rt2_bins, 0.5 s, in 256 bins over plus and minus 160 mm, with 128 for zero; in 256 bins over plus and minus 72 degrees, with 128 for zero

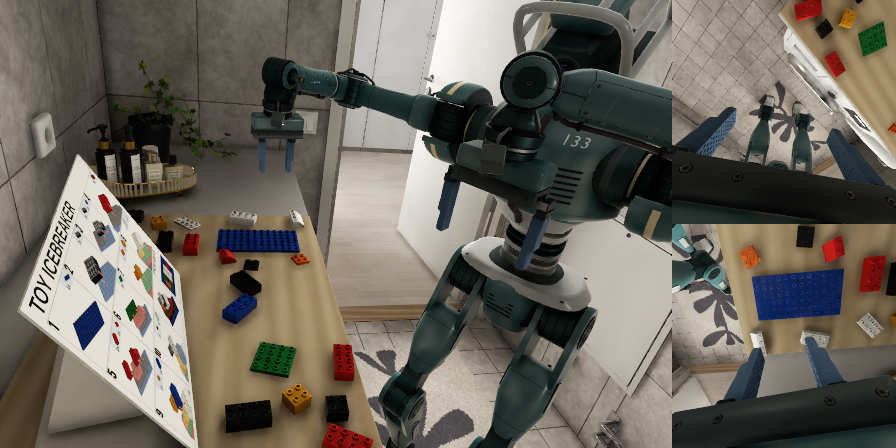R 353 -479 194, -1 0 -100, 90 -43 -1, 50. L 438 79 296, 0 0 -100, 0 -100 0, 110. Base. Camera 966 297 562, -66 -60 -45, -71 69 12

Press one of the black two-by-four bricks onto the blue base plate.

0 128 128 128 128 128 128 139 128 128 128 128 128 128 0 123 93 157
